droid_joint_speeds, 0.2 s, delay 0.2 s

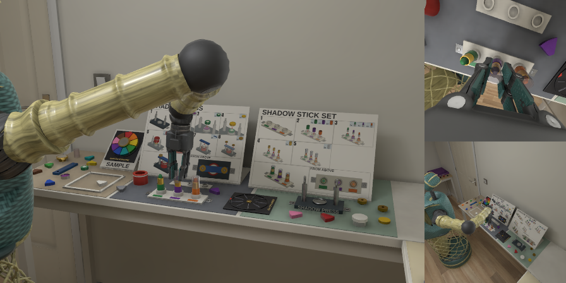R joints 125 49 49 120 -71 -68 32, 616 -212 87, -7 5 -100, 44 -89 -7, 23. Torso joints 574. Base. Camera -273 -1293 584, 67 69 -27, 71 -70 -1

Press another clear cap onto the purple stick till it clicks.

[-0.02, 0.00, -0.03, 0.01, -0.04, 0.04, 0.01, 0.89, 0.000, 0.000, 0.000, 0.00]
